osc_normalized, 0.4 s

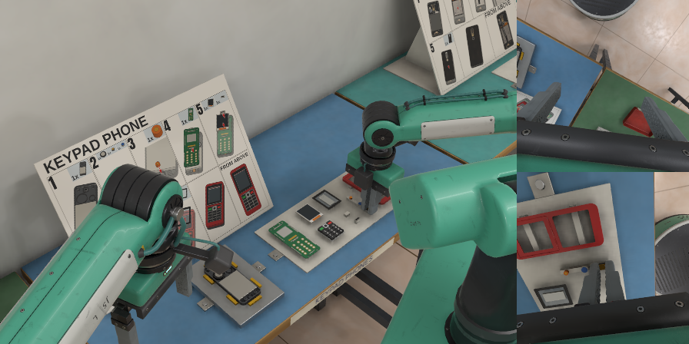R 335 -521 26, 0 0 -100, -94 34 0, 8. L 434 70 267, 0 0 -100, 0 100 0, 110. Camera 61 505 987, 35 -68 -64, -89 -46 0

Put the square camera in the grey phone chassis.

[0.093, 0.129, 0.114, -0.004, 0.011, 0.000, 0.91, 0.000, 0.000, 0.000, 0.000, 0.000, 0.000, -1.00]
